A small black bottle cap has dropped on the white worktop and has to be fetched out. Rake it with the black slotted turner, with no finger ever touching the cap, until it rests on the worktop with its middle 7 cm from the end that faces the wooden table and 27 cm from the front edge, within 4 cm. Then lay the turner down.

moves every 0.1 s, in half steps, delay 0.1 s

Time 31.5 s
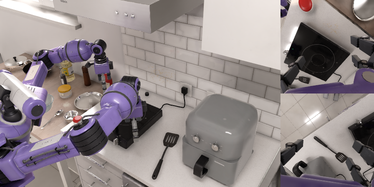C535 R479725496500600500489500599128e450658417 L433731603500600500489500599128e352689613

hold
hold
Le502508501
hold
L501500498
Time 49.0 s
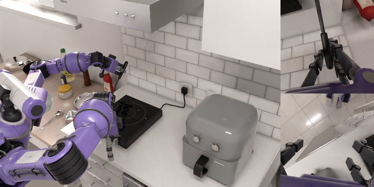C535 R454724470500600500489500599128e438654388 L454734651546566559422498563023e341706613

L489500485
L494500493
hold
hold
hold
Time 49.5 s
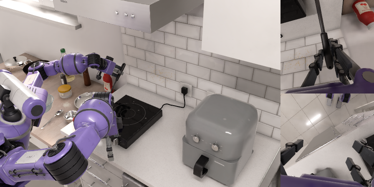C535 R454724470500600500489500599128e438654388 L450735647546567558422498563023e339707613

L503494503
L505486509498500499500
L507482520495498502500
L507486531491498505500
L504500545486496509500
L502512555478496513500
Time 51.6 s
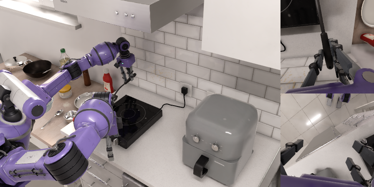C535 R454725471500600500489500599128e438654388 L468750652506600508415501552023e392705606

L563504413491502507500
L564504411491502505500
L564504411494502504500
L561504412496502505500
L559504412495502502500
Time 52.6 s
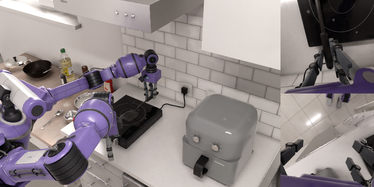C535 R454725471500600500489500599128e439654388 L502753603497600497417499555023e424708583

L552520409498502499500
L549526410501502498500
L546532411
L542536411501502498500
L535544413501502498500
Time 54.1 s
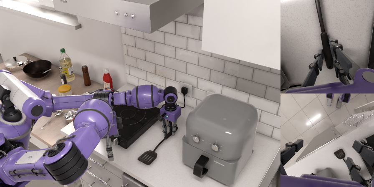C535 R454724470500600500489500599128e438654388 L524781554500600500418500557023e440720553

hold
L500502500500500500523
hold
hold
hold
hold
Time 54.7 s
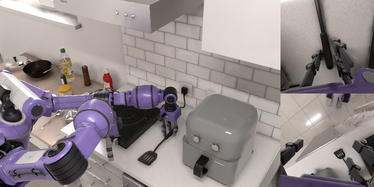C535 R454725470500600500489500599128e439654388 L524781555500600500418500557044e439720553

hold
L500496500
L500488500
L500476500
L498458499
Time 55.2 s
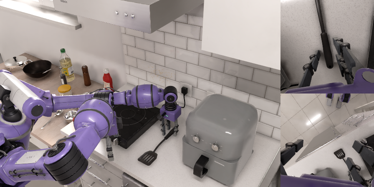C535 R454725470500600500489500599128e438654388 L524779554500600500418500557046e440719553

L494440493500500500540
L490424487500500500540e497474523
L485420483500500500540e499472523
L483424483499500502540
L484438481499500502540
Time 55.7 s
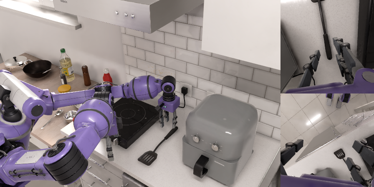C535 R454724470500600500489500599128e438654388 L521761551500600500418500557048e439714558

L489456485500500500538
L493474491
L497490497499500502500
hold
hold
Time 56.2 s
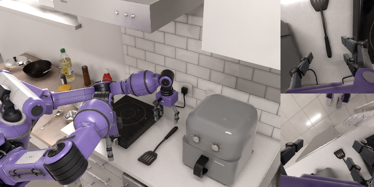C535 R454724470500600500489500599128e438654388 L519752549500600500418500557090e438711560

L500500500
hold
hold
hold
hold
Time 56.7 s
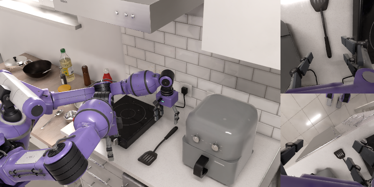C535 R454724470500600500489500599128e438654388 L519752549500600500418500557090e438711560

hold
hold
hold
hold
hold
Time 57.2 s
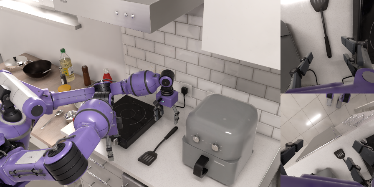C535 R454724470500600500489500599128e438654388 L519752549500600500418500557090e438711560

done
